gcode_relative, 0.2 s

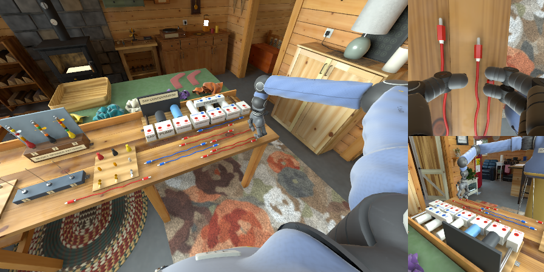R 729 -554 44, 3 -19 -98, -100 -8 -1, 24, tips 0 -24 158, 15 23 160, -15 23 160. Base. Head -16 46. Camera 120 -17 761, 67 -19 -71, -28 -96 0

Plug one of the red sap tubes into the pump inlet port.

G91 G1 X-0.4 Y-7.7 Z-5.6
